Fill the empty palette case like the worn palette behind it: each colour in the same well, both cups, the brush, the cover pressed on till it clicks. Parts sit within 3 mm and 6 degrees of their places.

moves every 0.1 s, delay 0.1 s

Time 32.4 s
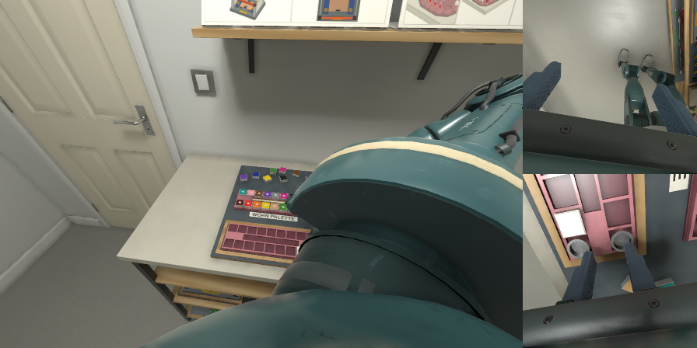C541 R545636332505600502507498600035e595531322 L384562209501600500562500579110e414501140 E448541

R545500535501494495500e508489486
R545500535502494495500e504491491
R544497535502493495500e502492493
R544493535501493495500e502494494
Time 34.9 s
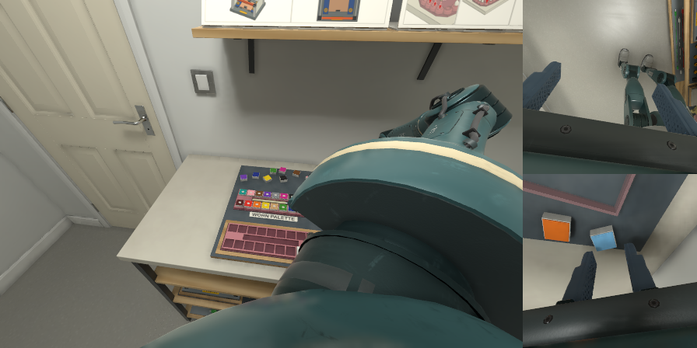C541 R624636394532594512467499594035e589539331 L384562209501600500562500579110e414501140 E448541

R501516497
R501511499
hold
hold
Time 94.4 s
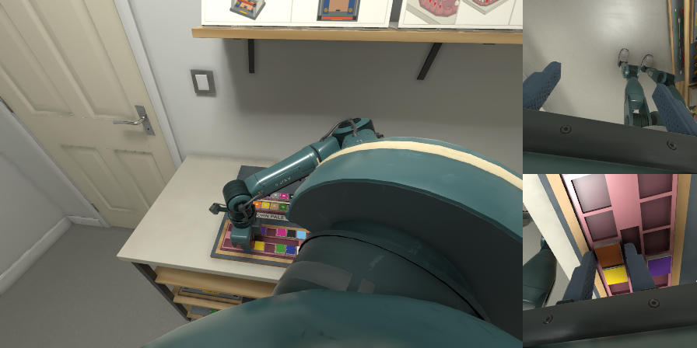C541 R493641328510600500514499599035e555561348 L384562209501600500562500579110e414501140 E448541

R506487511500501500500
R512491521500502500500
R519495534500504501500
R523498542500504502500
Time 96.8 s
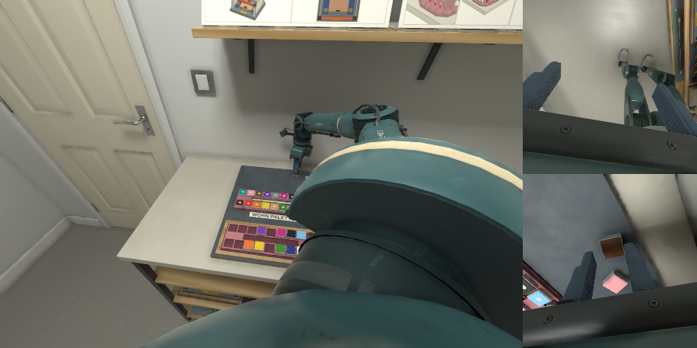C541 R540636412500600500544501590035e563553347 L384562209501600500562500579110e414501140 E448541

R501507501
R502514502
R502516501
R501513500
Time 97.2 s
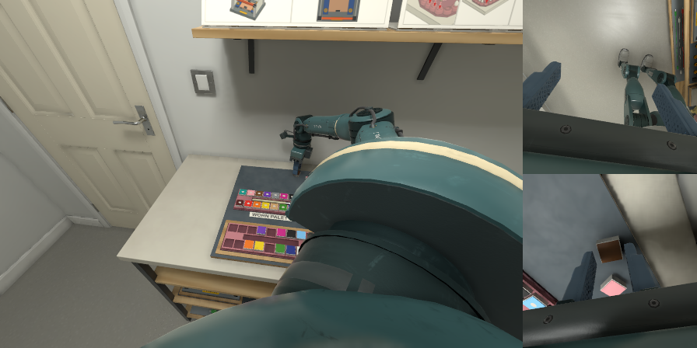C541 R541640413500600500544500590035e562555348 L384562209501600500562500579110e414501140 E448541

R500507500
hold
hold
R500500500500501499465
hold
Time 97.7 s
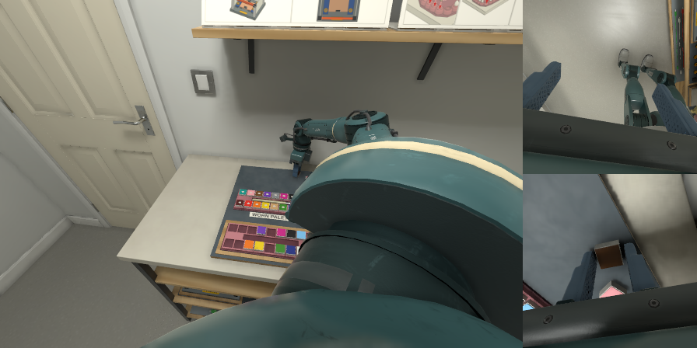C541 R541643413500600500544500590035e560556348 L384562209501600500562500579110e414501140 E448541

R500500500500500500500
hold
R500498500
R500491499
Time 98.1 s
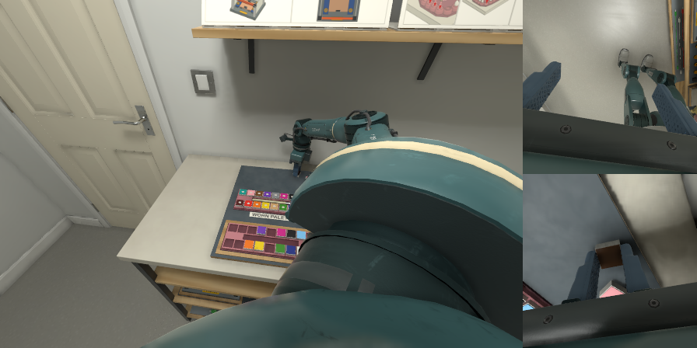C541 R541643413500600500544500590027e560556348 L384562209501600500562500579110e414501140 E448541

R498484497
R493481490500499500500
R487484481499497499500
R480491469498496499500
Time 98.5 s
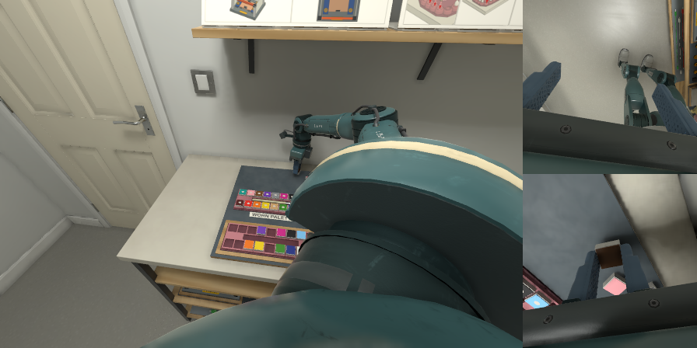C541 R540637411501600500544500590027e564553347 L384562209501600500562500579110e414501140 E448541

R475497461498495499500
R472500456498495499500
R472500455497495499500
R471500455497494499500
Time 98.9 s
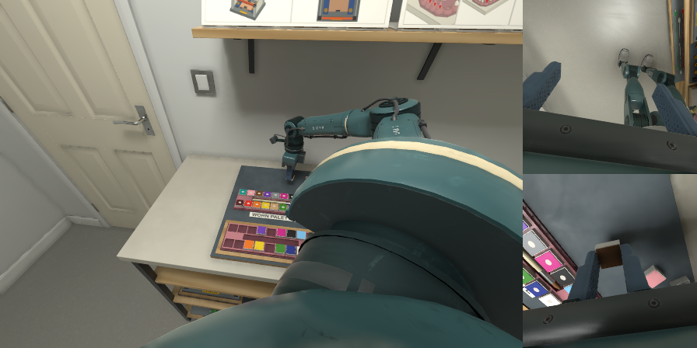C541 R530635396502600499538500593027e571548344 L384562209501600500562500579110e414501140 E448541

R471500456497494499500
R471500456497495499500
R472500456497495499500
R471500456498495499500
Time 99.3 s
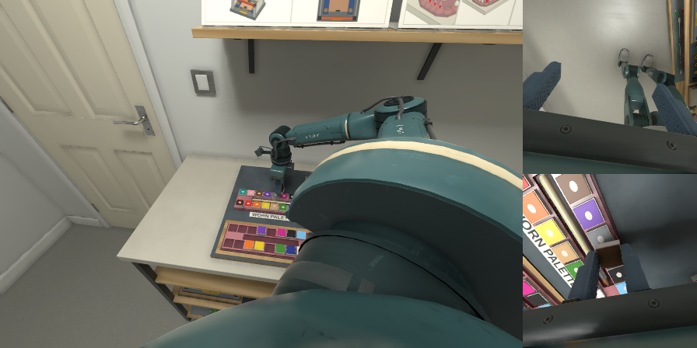C541 R518635378504600495530503595027e572547344 L384562209501600500562500579110e414501140 E448541

R471500456498495499500
R472500456497494499500
R472500456497494499500
R474500460497495499500e483509507
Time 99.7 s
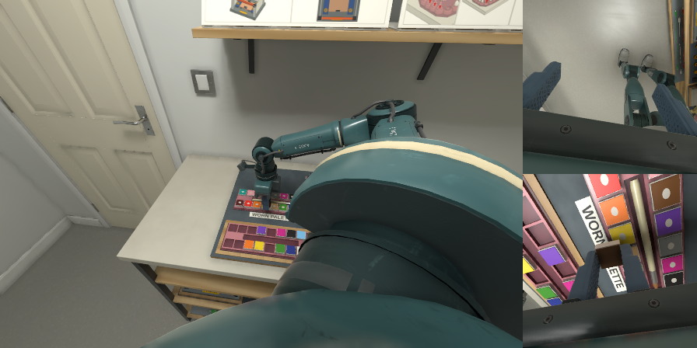C541 R506635359506600493523506597027e568550345 L384562209501600500562500579110e414501140 E448541

R477501465498495499500e482508507
R482502473498496499500
R488505480498497500500
R494504490499498500500
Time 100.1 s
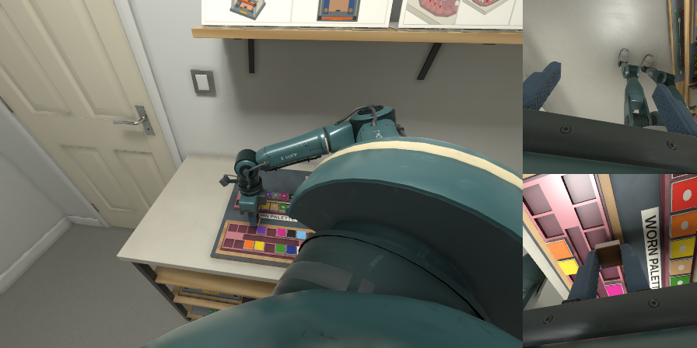C541 R496635345508599490516508598027e561554348 L384562209501600500562500579110e414501140 E448541

hold
R500500500
R500500500
R500501500
R500505499
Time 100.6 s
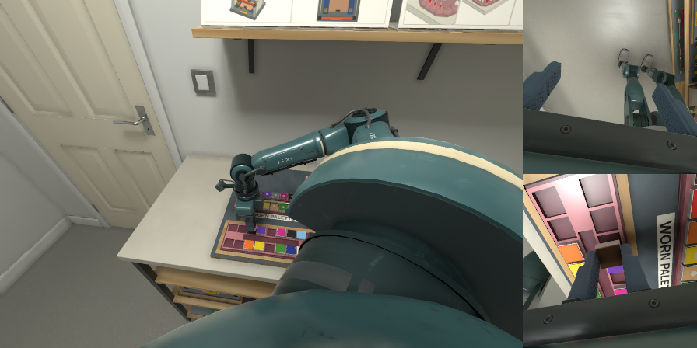C541 R495636342509599490514509599027e560555348 L384562209501600500562500579110e414501140 E448541

R500510499500500499500
R500510500
R499507501
R499504501502499501500
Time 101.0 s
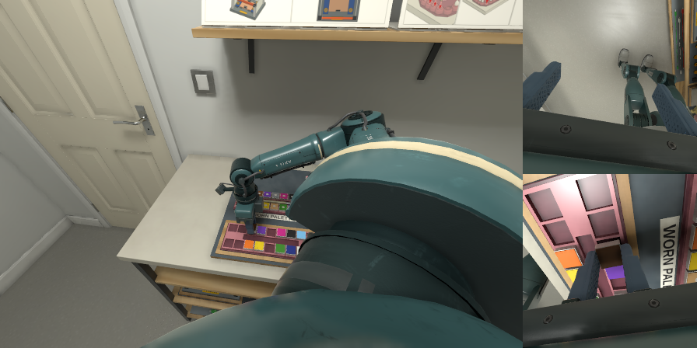C541 R495640342510599490514509599027e558557348 L384562208501600500562500579110e414501140 E448541

R499502502503500502500
R500503501507500505500
R501505500509500507500
R501504500507500505500
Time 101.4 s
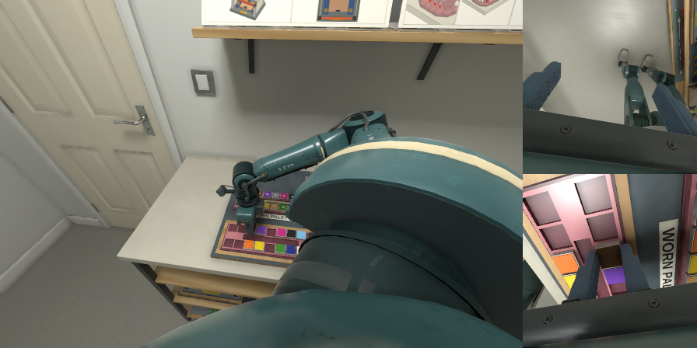C541 R494641342505600497513503599027e559557348 L384562209501600500562500579110e414501140 E448541

hold
hold
R500500500500500500510
R500500500500500500508
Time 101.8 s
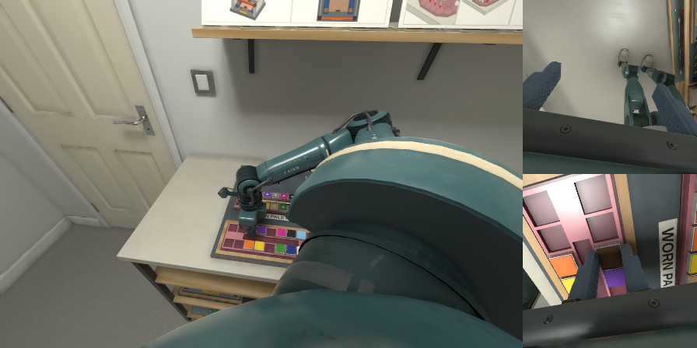C541 R494642342502600501513499599027e561556347 L384562209501600500562500579110e414501140 E448541

hold
hold
R500499500
R501493500
R503487499
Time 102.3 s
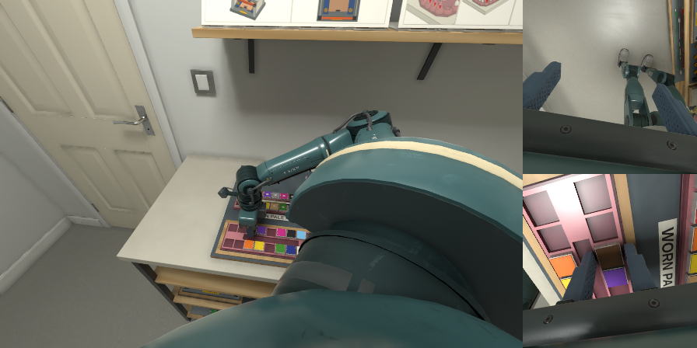C541 R494642342502600501513499599035e561556347 L384562209501600500562500579110e414501140 E448541

R513486496500501499497
R526490493499502498497
R541495489498504497500
R552499487498504497500
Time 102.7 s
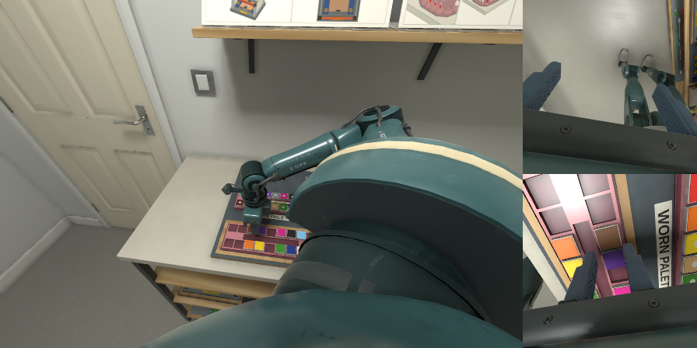C541 R500637340503600500515499599032e567552346 L384562209501600500562500579110e414501140 E448541

R556500486499504496500
R556500485499505496500
R556500485498505496500
R557501485498505496500
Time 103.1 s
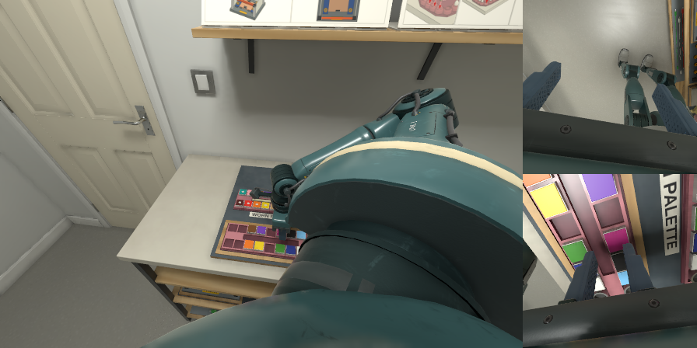C541 R522636335508600498521500598032e580540338 L384562209501600500562500579110e414501140 E448541

R556501485498504496500e521470476
R557500485499504495500e517471476
R555500486499504496500e514472476
R557501485499505495500e511472478
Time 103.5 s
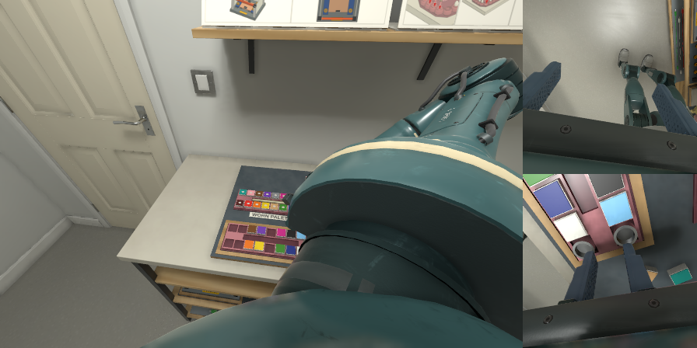C541 R546636328513599495528501596032e589527328 L384562209501600500562500579110e414501140 E448541

R556500486499505495500e508473480
R556500486499504496500e503477483
R552500487499504496500e502481486
R546500488499504496500e501486489
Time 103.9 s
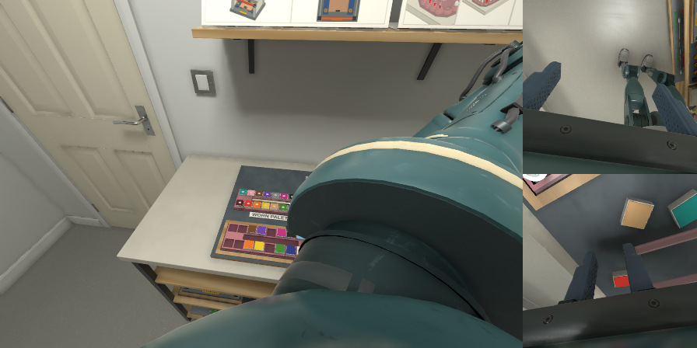C541 R569636322519598493534501594032e593516320 L384562209501600500562500579110e414501140 E448541

R536499491499504496500
R526499493499503497500
R514499496
hold
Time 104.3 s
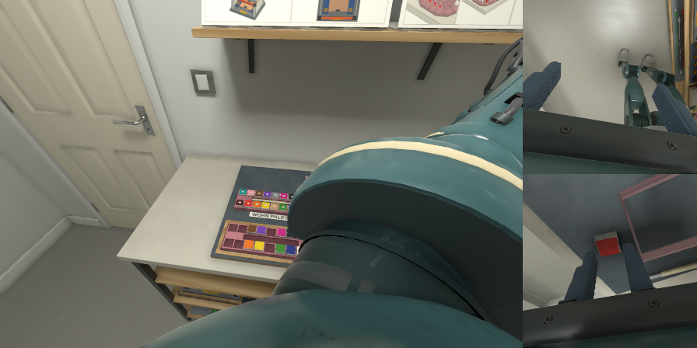C541 R585636318523597490539500592032e593511316 L384562209501600500562500579110e414501140 E448541

R500500500500500499500
hold
hold
R497508500500500500504
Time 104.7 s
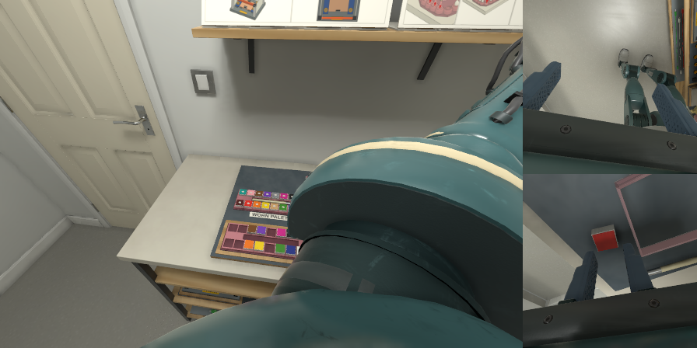C541 R586636317524597490539500592032e593511316 L384562209501600500562500579110e414501140 E448541

R495515499
R496515500
R498511500
R499506500
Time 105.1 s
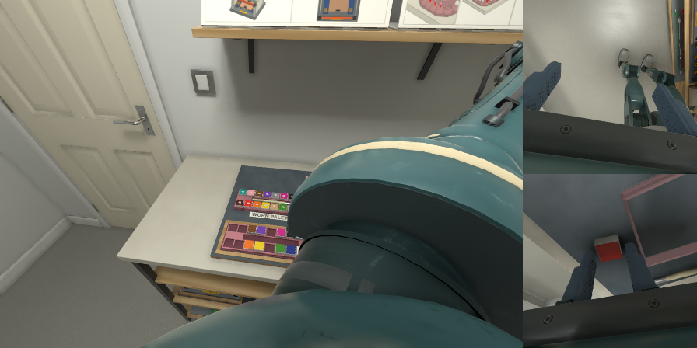C541 R585640317524597490539500592036e593516319 L384562208501600500562500579110e414501140 E448541

hold
hold
R500500500500500500464
hold
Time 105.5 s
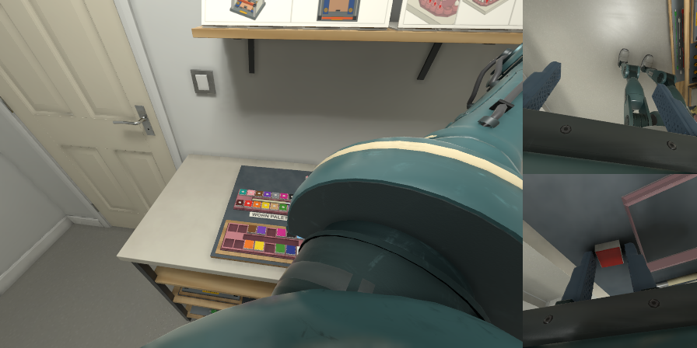C541 R585642317524597490539500592035e593517320 L384562209501600500562500579110e414501140 E448541

hold
hold
R500498500
R500491500
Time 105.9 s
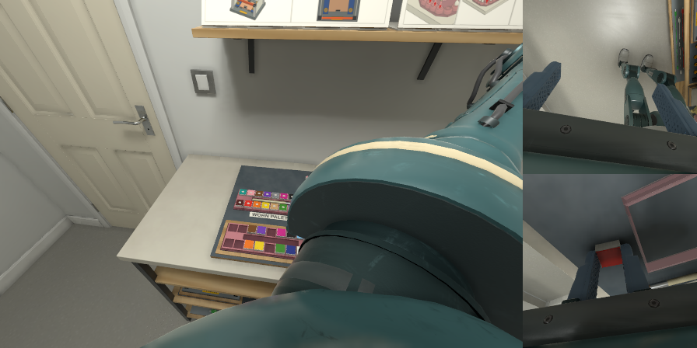C541 R585642317524597490539500592027e593517320 L384562209501600500562500579110e414501140 E448541

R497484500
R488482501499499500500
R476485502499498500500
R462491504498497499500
